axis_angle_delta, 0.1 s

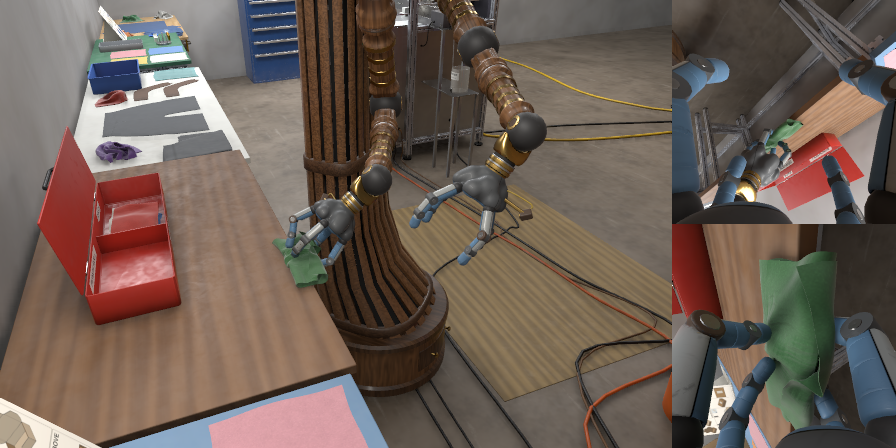R 33 -591 865, -53 -59 -61, 81 -15 -56, 46, tips 0 -33 175, 33 1 175, 1 33 175, -28 0 173. L 406 -546 991, -44 -40 -81, 70 -72 -2, 160, tips 0 89 179, 90 0 179, 0 -90 179, -90 0 179. Base. Camera 654 -1505 1599, -42 75 -51, 88 47 -3

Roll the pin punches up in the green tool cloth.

right position: 0.0 0.0 0.0; rotation: -0.68 0.65 -0.33 1.6; gripper: 3.1; thumb: 0.0 0.6 -0.1; index: -1.1 -0.1 -0.3; middle: -0.1 -1.1 -0.3; ring: 0.6 0.0 -0.1
left position: 0.0 0.0 0.0; gripper: 15.9; thumb: 0.0 0.0 0.0; index: 0.1 0.0 -0.1; middle: 0.0 0.0 0.0; ring: 0.0 0.0 -0.1
base: 0.0 0.0 0.0
